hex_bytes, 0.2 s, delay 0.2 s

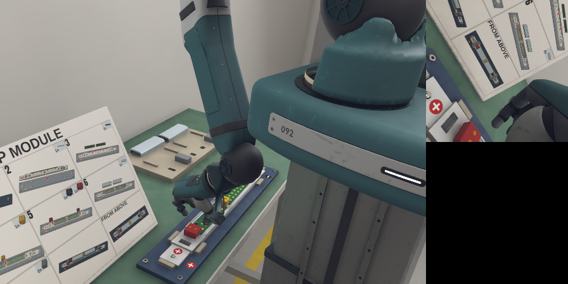R 8 532 733, 16 93 32, -88 -1 48, 23, tips 15 20 124, 16 73 126, 6 44 74. Base. Camera 606, 4 43 90, 100 -9 0

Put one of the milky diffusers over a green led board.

800800800800800800C2280080080080080080080080080061B8007FC
